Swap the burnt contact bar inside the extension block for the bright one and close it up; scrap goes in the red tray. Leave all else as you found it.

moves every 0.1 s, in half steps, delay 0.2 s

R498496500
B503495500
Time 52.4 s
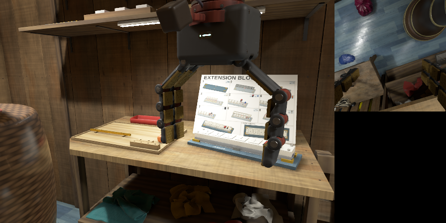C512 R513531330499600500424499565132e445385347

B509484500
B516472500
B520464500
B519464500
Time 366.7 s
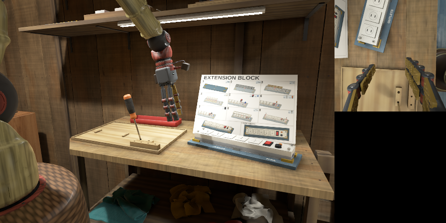C512 R499548471522597496469504405070e437423399

R392482525495486495500
R395490522495488495500
R406502518
R421514515
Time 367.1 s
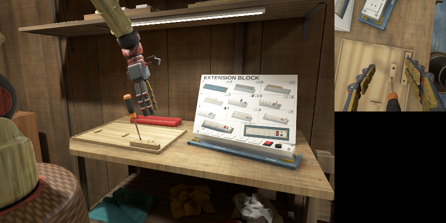C512 R476545476529596495479501402070e426420398

R436516513
R449514507
R473506502
R492500498
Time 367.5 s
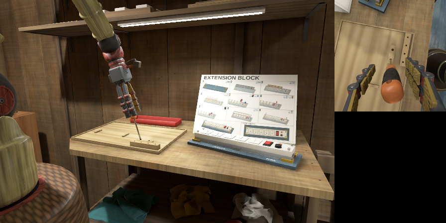C512 R461548480529595494480500402070e421421400

hold
hold
hold
hold
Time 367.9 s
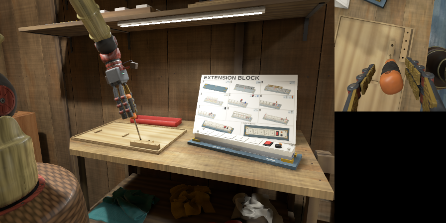C512 R460549480529596494480500402070e421421400

hold
R503498497
hold
R501496496
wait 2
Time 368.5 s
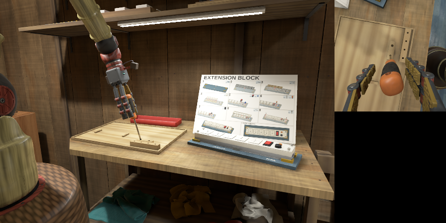C512 R460549480528596494480500402070e421421400

R508512493501498504482
R516526491503498507480
R516530493503500505500
R509522496502500502500
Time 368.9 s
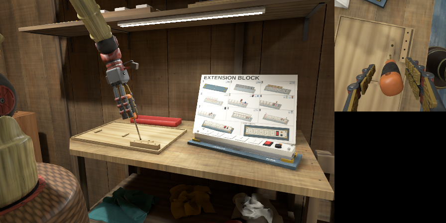C512 R461551479527596495481500402070e422422401

R503510497
hold
Re498508498
R499496496502500500460
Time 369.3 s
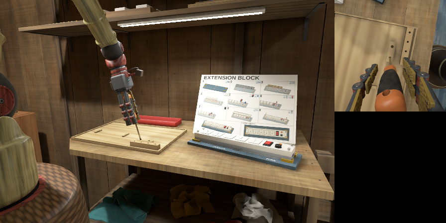C512 R463555479525597496481501402054e424423402

R500498498502500500460
R500496498500500500460
R500496498500500500460
hold
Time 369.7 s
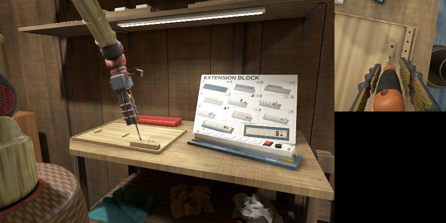C512 R463555479525597496481501402036e423423402

hold
hold
hold
hold
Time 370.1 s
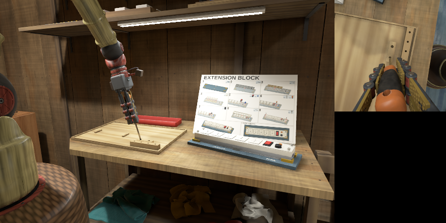C512 R463555479525597496481501402028e423423401

hold
R498486500
R496474499500500500500
R498466500499498504500
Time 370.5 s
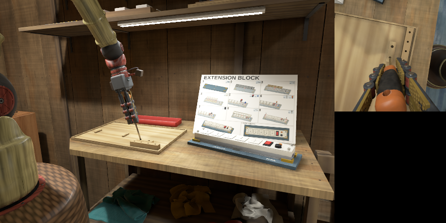C512 R463555479525597496481501402028e423423401

R507464497499496506500
R534468495498488510500
R563476493497480512500
R592482493495470511500
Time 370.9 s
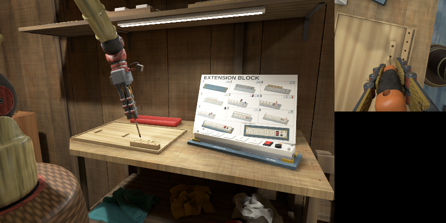C512 R464549479522597496483500401028e424421399

R608486491495464511500
R615484490498460510500
R615484488498458510500
R613482488498458508500
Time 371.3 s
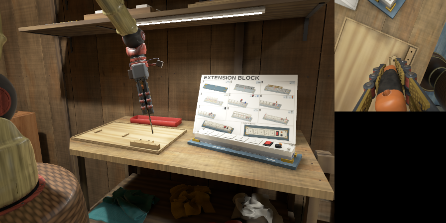C512 R481546478514599497503496400027e432422400

R613486490498460508500
R613486490500460508500
R609486489500460508500
R590488491501468506500
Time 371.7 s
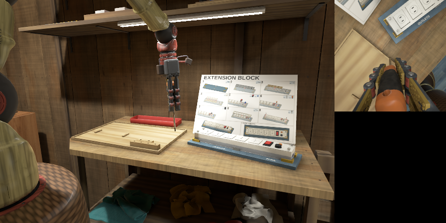C512 R509543477505600499537497407027e449427404

R565490494501476504500
R534494495
R509494496
R498496498500498498500
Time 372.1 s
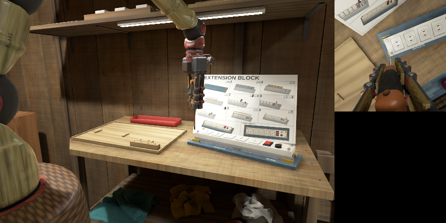C512 R527542475500600500556500417027e459432405

hold
hold
hold
R498496498
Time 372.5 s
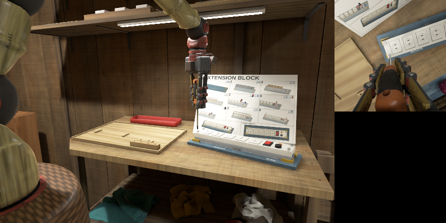C512 R527541475500600500557500418027e459432405

hold
R497494497
hold
hold
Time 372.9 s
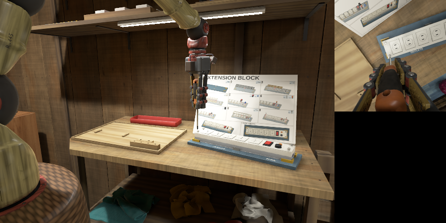C512 R527541475500600500557500418027e458432405

hold
R502502498
R504506501
R502508498
R500508498500508500500
